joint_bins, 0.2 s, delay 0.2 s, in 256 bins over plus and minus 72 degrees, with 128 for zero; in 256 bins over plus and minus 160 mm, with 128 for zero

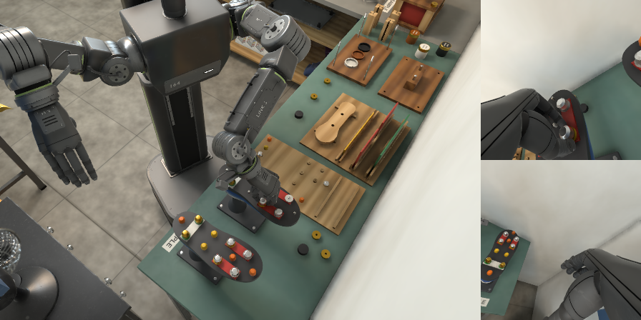R joints 6 122 24 100 -64 75 -158, 433 -368 476, 0 0 -100, 100 0 0, 81, tips 13 -10 103, 18 89 104, 3 90 105, -11 90 102, -24 88 86. L joints 115 -6 -123 75 90 -78 114, 575 -34 197, -1 0 -100, -79 -61 1, 9, tips 12 -23 105, 13 -53 105, 5 -36 62, -9 -34 56, -18 -33 50. Torso joints 661. Base. Camera 891 -315 1015, -47 30 -83, 52 85 2

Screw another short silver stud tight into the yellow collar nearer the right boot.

128 128 128 128 128 128 128 255 128 128 128 128 128 128 128 128 128 128 128 128 128 128 128 128 128 128 128 129 128 128 0 128 119 125 129 134 125 128 128 126 128 128 126 128 128 127 128 128 128 128
